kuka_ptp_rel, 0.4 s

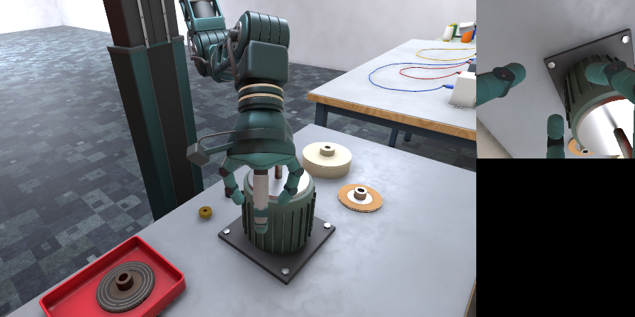R joints 36 44 68 -15 -75 -158, 537 -366 915, 0 0 -100, -52 86 0, 64, tips 0 -41 153, 35 20 153, -35 20 153. Torso joints 666. Base. Camera 723 -669 1224, -51 68 -53, 82 57 -5

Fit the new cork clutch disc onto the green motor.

PTP_REL {A1 -9.10, A2 -1.10, A3 2.12, A4 0.10, A5 -0.90, A6 -0.40}
GRIP(64.8)
